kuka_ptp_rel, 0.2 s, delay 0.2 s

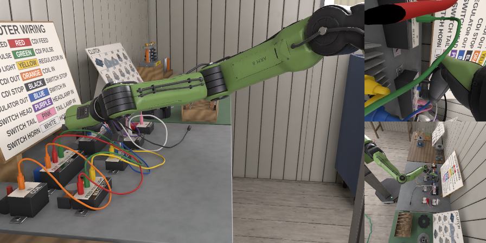R joints 1 65 86 -78 20, 385 -713 65, -45 -70 -55, 83 -56 4, 7, tips 17 31 106, 18 63 108, 7 44 74, -10 40 66. Torso joints 619. Base. Camera 794 157 358, -64 -71 -28, -74 67 0

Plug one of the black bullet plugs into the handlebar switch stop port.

PTP_REL {A1 0.41, A2 -0.19, A3 -0.19, A4 -0.63, A5 -0.44}
GRIP(0.4)
SET_thumb({thumb_x -0.1, thumb_y 5.1, thumb_z 0.0})
SET_index({index_x 1.1, index_y -4.9, index_z 0.1})
